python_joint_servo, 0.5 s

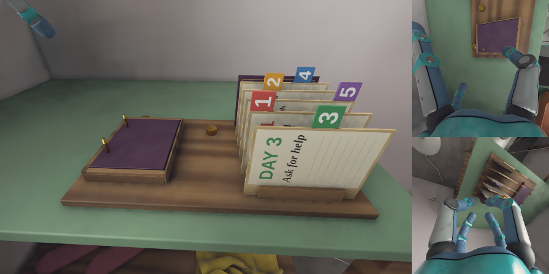R joints 89 56 -57 80 110 -103 -31, 504 -224 301, -9 24 -97, 20 96 22, 29, tips 0 -21 123, 21 0 123, 0 21 123, -21 0 123. L joints 71 96 -60 137 -90 56 -68, 400 278 216, 41 -30 -86, -64 -76 -4, 91, tips 0 55 124, 96 0 108, 0 -50 124, -96 0 108. Torso joints 401. Base. Head 12 34. Camera 164 18 232, 82 17 -55, 20 -98 0
right.servo_j([1.559, 0.984, -0.992, 1.392, 1.911, -1.794, -0.546])
right.gripper.move(0.029)
right.move_thumb(0.000, -0.021, 0.123)
right.move_index(0.021, 0.000, 0.123)
right.move_middle(0.000, 0.021, 0.123)
right.move_ring(-0.021, 0.000, 0.123)
left.servo_j([1.237, 1.678, -1.055, 2.387, -1.576, 0.978, -1.190])
left.gripper.move(0.091)
left.move_thumb(0.000, 0.055, 0.124)
left.move_index(0.096, 0.000, 0.108)
left.move_middle(0.000, -0.050, 0.124)
left.move_ring(-0.096, 0.000, 0.108)
torso.move(0.401)
base.move(0.000, 0.000, 0.000)
head.move(0.201, 0.586)

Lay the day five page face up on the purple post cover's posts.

right.servo_j([1.322, 1.063, -0.899, 1.553, 2.046, -1.550, -0.356])
right.gripper.move(0.030)
right.move_thumb(0.000, -0.022, 0.123)
right.move_index(0.022, 0.000, 0.123)
right.move_middle(0.000, 0.022, 0.123)
right.move_ring(-0.022, 0.000, 0.123)
left.servo_j([1.139, 1.647, -1.104, 2.359, -1.701, 0.900, -1.195])
left.gripper.move(0.057)
left.move_thumb(0.000, 0.040, 0.124)
left.move_middle(0.000, -0.029, 0.124)
base.move(0.000, 0.000, -0.001)
